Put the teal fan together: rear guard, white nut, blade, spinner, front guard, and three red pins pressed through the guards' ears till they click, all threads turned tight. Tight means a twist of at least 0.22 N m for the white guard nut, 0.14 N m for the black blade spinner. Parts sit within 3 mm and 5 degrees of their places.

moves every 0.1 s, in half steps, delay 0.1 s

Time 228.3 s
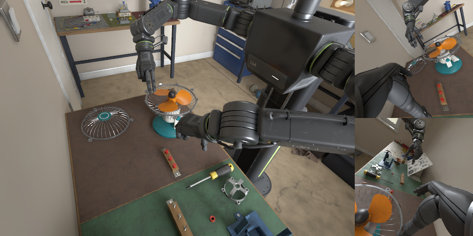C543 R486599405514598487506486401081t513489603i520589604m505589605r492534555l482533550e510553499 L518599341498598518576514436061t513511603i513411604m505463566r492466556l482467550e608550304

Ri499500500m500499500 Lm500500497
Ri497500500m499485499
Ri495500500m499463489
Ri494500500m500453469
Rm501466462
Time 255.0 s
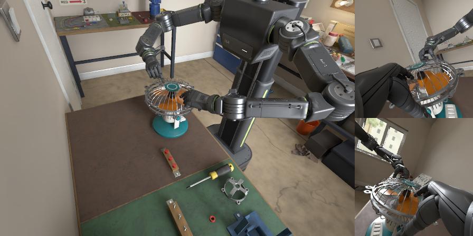C543 R493615437545580460506452412056t513490603i513581606m505536563r492534555l482533550e491585545 L522615400472580553584547474056t513511603i513421606m505463563r492466556l482467550e626579364

Ri500501500
hold
Li500498500
R502502500
R502506500500500498500 L502502500500500498500
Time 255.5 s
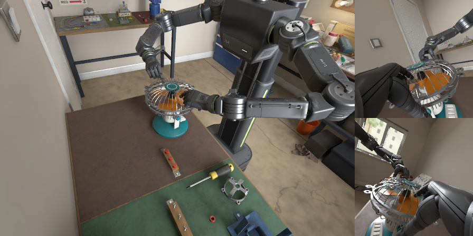C543 R493615437545580460506452412056t513490603i513580606m505536563r492534555l482533550e491585545 L522615400472580553584547474057t513511603i513420606m505463563r492466556l482467550e626578364

R502510500501500496500 L502506500501500496500
R502512500 L502510500
R502514500i500502499 L501512502501500496500
R502514500500498498500 L501512502
R501512502 L501512502
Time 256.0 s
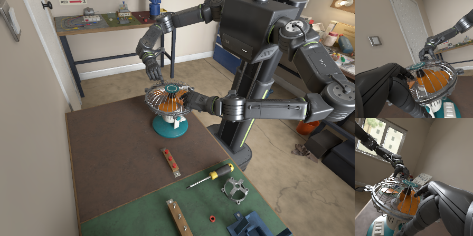C543 R493618437547579460505453412056t513490603i513580606m505536563r492534555l482533550e492587545 L522617400474580553585545474057t513511603i513420606m505463563r492466556l482467550e625579364

hold
hold
Ri500500501
Li500498499
Ri500498500
Ri500498500
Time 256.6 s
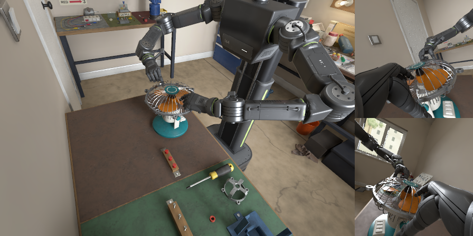C543 R493619437547579461505453412057t513490603i513582606m505536563r492534555l482533550e492588544 L522619400474581553586545474057t513511603i513420606m505463563r492466556l482467550e625580364

hold
Ri500501500 Li501499500
hold
Li501500500
Ri501500500
Li501500500
hold
R500500500e495492495 L501498502500498500500i500500501
R498500500500498500500e496494493 L503500503i500501501
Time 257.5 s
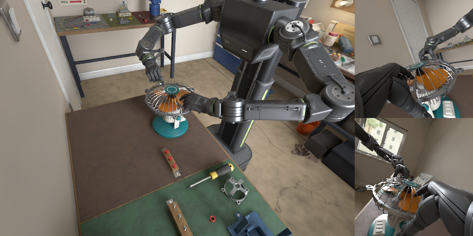C543 R493619437547579461505453412056t513490603i513581606m505536563r492534555l482533550e492588544 L522619400474581553586545474056t513511603i513421606m505463563r492466556l482467550e625580364

R497502503i500501500 L506502500
R496504509 L510504494i500501500
R492506517i499500500 L513508489
R488508522 L518508484i500501500
R485506529i499498500 L524508479
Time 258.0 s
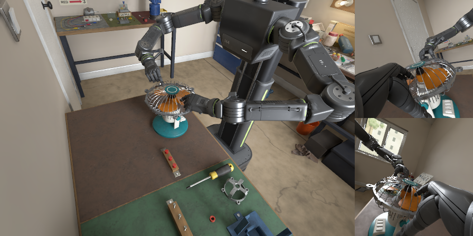C543 R492620438548579461506453412057t513490603i514583605m505536563r492534555l482533550e492587544 L523619399474581553586545475057t513511603i514419606m505463563r492466556l482467550e626580364

R482506533 L527506474
R478502538i500501500 L530502470e522490501
R476494537i500505499 L531494466i499500500e525482500
R474480537i500506499 L529478466
R477462533503500503500i500505499 L524456471492500498500i500497499
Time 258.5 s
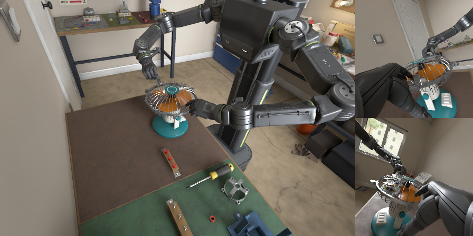C543 R488621444548579461506453412058t513490603i513584605m505536563r492534555l482533550e493587549 L529620393474580553586545475057t513511603i513420606m505463563r492466556l482467550e631578364

R483432527509500513500 L509424482478504490500i500493498
R483414529519500523500 L488408491459508482500i500492498
R471420550528498536500 L449424498443510473500
R456440576538498547500e495412536 L412450499435510471500
R444462593543498552500 L383474500431508470500i500499500
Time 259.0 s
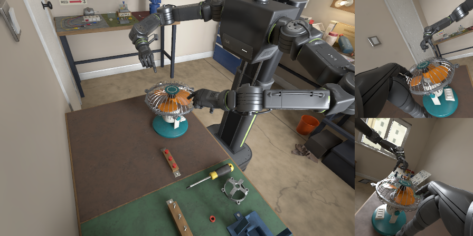C543 R483608452538587469511462408060t513490603i513588604m505536563r492534555l482533550e492577554 L529607388483591537588531464061t513511603i513412604m505463563r492466556l482467550e630570363

R439478602543498552500 L374484500438506476500
R439486606538498547500 L385490498456504485500e354472517
R439488602532498539500 L408492498477502492500
R449490590 L447496499
R460492570510500511500
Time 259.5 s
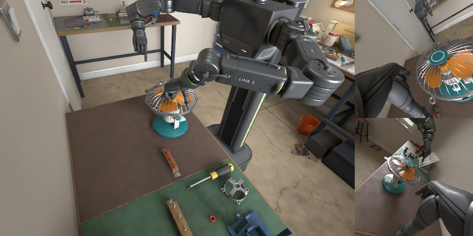C543 R469603474505600496520495402060t513490603i513588604m505536563r492534555l482533550e494564563 L505604386500600501589500454061t513511603i513411604m505463563r492466556l482467550e599564363

R477496544503500503500
hold
hold
hold
R502498499 L502500500
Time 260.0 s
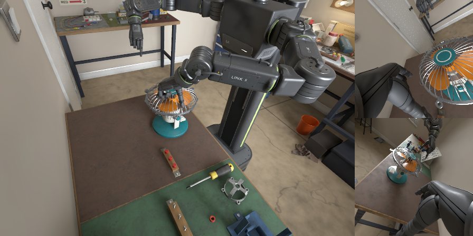C543 R463603483500600500520500402060t513490603i513588604m505536563r492534555l482533550e496563567 L502604386500600500589500454061t513511603i513411604m505463563r492466556l482467550e596564364

hold
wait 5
Li502500500m500500505
Li504500500m499493523
Li506500500m499471539
Lm500458535
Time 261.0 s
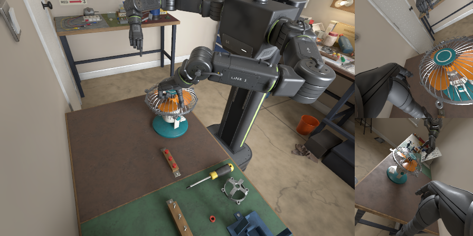C543 R463602483500600500520500402060t513490603i513588604m505536563r492534555l482533550e496563567 L502604386500600500589500454061t513511603i516414605m505461578r492466556l482467550e595564364

Li503497499m501458518
Lm502473504
Li501496499m501485500
hold
hold
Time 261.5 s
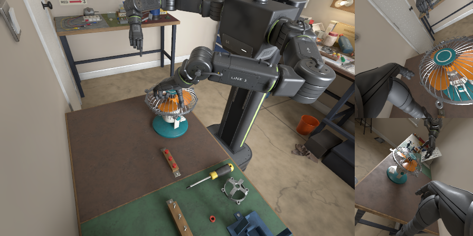C543 R463602483500600500520500402060t513490603i513588604m505536563r492534555l482533550e496563567 L502604386500600500589500454081t513511603i519413605m505412605r492466556l482467550e596564364

L502518482t500493502i500503501m500503500
L500538465t500487501i500510501m500510500
L499568446t500485501i500511501m500512500
L497588437t500489500i500511500m500512500
L498608440t500490500i500510500m500512500
